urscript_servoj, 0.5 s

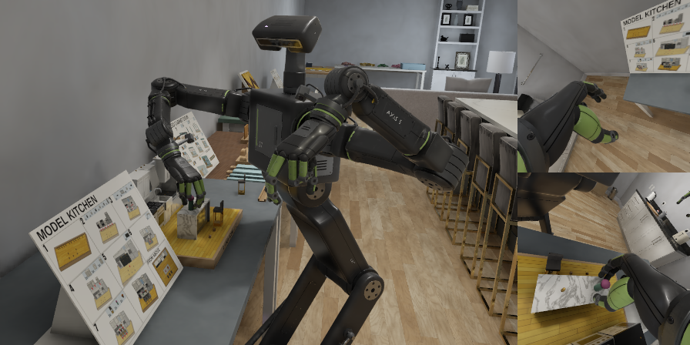R joints 99 43 -112 118 124 -46 -58, 315 -56 100, -3 4 -100, -41 91 5, 34, tips 15 22 125, 24 71 125, 6 71 125, -10 40 64, -22 39 57. L joints 102 108 -65 116 91 -90 18, 303 503 307, -1 0 -100, -98 -18 1, 71, tips 15 -3 125, 24 -90 125, 6 -90 126, -10 -40 66, -22 -39 60. Torso joints 452. Base. Camera 755 1267 598, -43 -86 -28, -90 44 4
servoj([1.7298, 0.7426, -1.9483, 2.0676, 2.1583, -0.8090, -1.0121]) # right
rq_move(165) # right
set_thumb([0.015, 0.022, 0.125]) # right
set_index([0.024, 0.071, 0.125]) # right
set_middle([0.006, 0.071, 0.125]) # right
set_ring([-0.010, 0.040, 0.064]) # right
set_little([-0.022, 0.039, 0.057]) # right
servoj([1.7809, 1.8832, -1.1297, 2.0205, 1.5962, -1.5677, 0.3067]) # left
rq_move(65) # left
set_thumb([0.015, -0.003, 0.125]) # left
set_index([0.024, -0.090, 0.125]) # left
set_middle([0.006, -0.090, 0.126]) # left
set_ring([-0.010, -0.040, 0.066]) # left
set_little([-0.022, -0.039, 0.060]) # left
set_torso([0.452])
set_base([0.000, 0.000, 0.0000])

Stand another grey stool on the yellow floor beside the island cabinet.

servoj([1.7401, 0.7466, -1.9382, 2.0713, 2.1669, -0.8207, -1.0057]) # right
rq_move(144) # right
set_thumb([0.015, 0.018, 0.125]) # right
set_index([0.024, 0.075, 0.125]) # right
set_middle([0.006, 0.075, 0.125]) # right
set_ring([-0.010, 0.040, 0.066]) # right
set_little([-0.021, 0.039, 0.059]) # right
rq_move(64) # left
set_thumb([0.015, -0.004, 0.125]) # left
set_middle([0.006, -0.091, 0.125]) # left
set_ring([-0.010, -0.040, 0.065]) # left
set_little([-0.021, -0.039, 0.060]) # left
set_base([0.000, 0.000, -0.0001])
